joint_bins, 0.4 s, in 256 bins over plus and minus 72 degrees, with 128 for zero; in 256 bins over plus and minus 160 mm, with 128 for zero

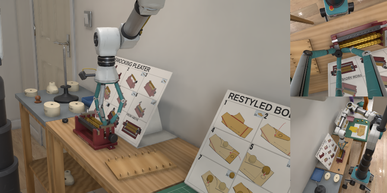R joints 97 21 -126 108 -95 56 -144, 376 -26 94, 0 0 -100, 63 77 0, 21, tips 0 -17 199, 15 7 200, -14 10 199. Torso joints 456. Camera 4 -1041 500, 44 85 -28, 89 -45 3

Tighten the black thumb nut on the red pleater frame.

125 129 130 127 127 130 201 43 128 142 122 110 119 117 145 117 117 132
